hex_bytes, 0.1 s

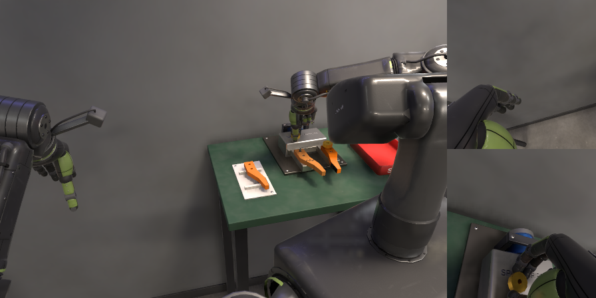R 200 468 836, -1 100 0, 26 0 96, 21, tips 15 28 124, 24 65 125, 6 65 125, -10 43 56, -22 42 51. L -331 363 477, 0 100 0, 46 0 -89, 96, tips 15 12 123, 21 -106 124, 4 -106 125, -13 -107 122, -28 -104 102. Base. Camera 545, -3 52 85, 100 6 0

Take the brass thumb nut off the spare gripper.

800800800800800800B887FF7E680080381C80180381C802800800800800800800800800800800800800000800800800800800800800800800800800800800800800800800800
